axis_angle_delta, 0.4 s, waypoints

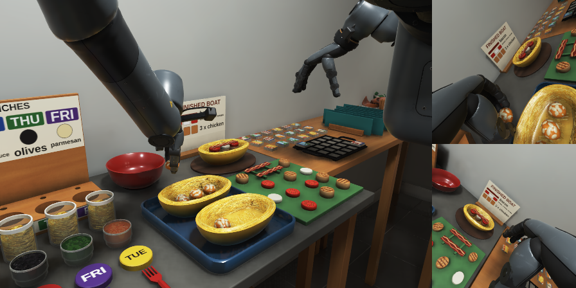R 449 -347 256, 0 0 -100, 100 0 0, 96, tips 17 -13 122, 29 106 123, 6 107 125, -18 107 121. L 580 68 115, 9 -7 -99, -80 59 -11, 28, tips 17 -23 123, 25 -67 124, 6 -68 125, -14 -43 56. Base. Camera 16 506 392, 66 -68 -31, -72 -70 1

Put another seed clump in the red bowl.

right position: 0.0 0.0 0.0; thumb: 0.0 0.0 0.0
left position: 16.1 0.6 -0.3; rotation: -0.19 -0.34 0.92 8.8; gripper: 1.3; thumb: 0.1 -0.7 -0.1; index: 0.0 0.3 -0.1; middle: 0.0 0.4 -0.1; ring: 0.0 0.0 0.0
base: 0.0 0.0 0.0
